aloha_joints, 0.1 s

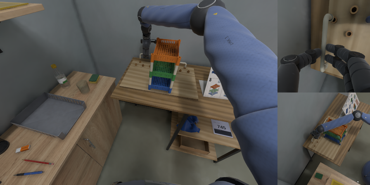R joints 102 9 -118 48 -67 9 -31, 1122 -129 116, 33 -10 -94, -90 26 -34, 7, tips 0 -16 176, 15 13 177, -15 13 177. Torso joints 653. Base. Camera 140 -7 629, 69 -3 -72, -5 -100 0
[1.780, 0.156, -2.059, 0.845, -1.166, 0.151, -0.542, 0.04, 0.000, -0.016, 0.176, 0.015, 0.013, 0.177, -0.015, 0.013, 0.177, 0.653, 0.000, 0.000, 0.000]

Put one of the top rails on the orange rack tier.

[1.825, 0.148, -2.049, 0.828, -1.213, 0.184, -0.564, 0.00, 0.000, -0.006, 0.171, 0.015, 0.005, 0.174, -0.015, 0.005, 0.174, 0.653, 0.000, 0.000, 0.000]
